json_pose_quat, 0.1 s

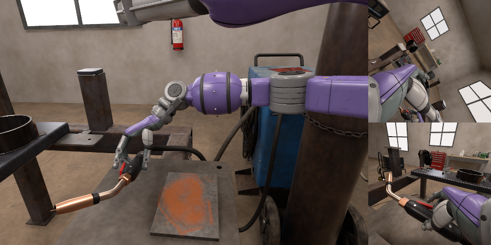R 715 -346 89, 1 48 -88, 98 15 9, 43, tips 15 25 127, 30 96 126, 5 69 123, -14 67 120. L 527 -62 462, 34 -94 4, -93 -33 15, 96, tips 15 12 123, 21 -106 124, 4 -106 125, -13 -107 122. Camera 519 119 410, 12 -91 -39, -99 -12 -2
{"right": {"position": [0.715, -0.346, 0.089], "rotation": [0.157, -0.624, -0.741, -0.192], "gripper": 0.043, "thumb": [0.015, 0.025, 0.127], "index": [0.030, 0.096, 0.126], "middle": [0.005, 0.069, 0.123], "ring": [-0.014, 0.067, 0.120]}, "left": {"position": [0.527, -0.062, 0.462], "rotation": [0.457, 0.595, -0.355, 0.557], "gripper": 0.096, "thumb": [0.015, 0.012, 0.123], "index": [0.021, -0.106, 0.124], "middle": [0.004, -0.106, 0.125], "ring": [-0.013, -0.107, 0.122]}}

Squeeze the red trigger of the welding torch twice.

{"right": {"position": [0.715, -0.346, 0.092], "rotation": [0.156, -0.625, -0.741, -0.190], "gripper": 0.028, "thumb": [0.012, 0.056, 0.118], "index": [0.029, 0.097, 0.127], "middle": [0.005, 0.059, 0.119], "ring": [-0.012, 0.055, 0.115]}, "left": {"position": [0.526, -0.062, 0.462]}}
